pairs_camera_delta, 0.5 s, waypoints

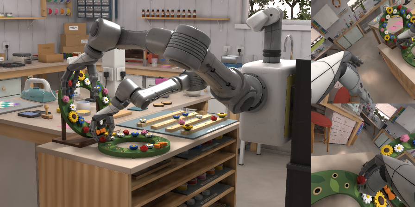R -220 145 2008, -1 98 19, -100 -1 0, 25, tips 15 29 134, 26 72 135, 6 70 134, -11 46 60. L -242 -35 1616, 0 98 19, 84 10 -53, 104, tips 9 10 133, 25 -112 135, 6 -113 135, -11 -113 131. Base. Camera 1421, 1 -98 -19

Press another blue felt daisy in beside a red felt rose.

R: position x=+11 y=-43 z=+6 rotation rx=+0.1 ry=-1.4 rz=-0.2 grip=+13 thumb thumb_x=-1 thumb_y=-6 thumb_z=-1 index index_x=+0 index_y=+7 index_z=+0 middle middle_x=+1 middle_y=+7 middle_z=+0 ring ring_x=+0 ring_y=-1 ring_z=+6 | L: position x=+0 y=+0 z=+0 | base forward=+0 left=+0 turn_left=+0.0
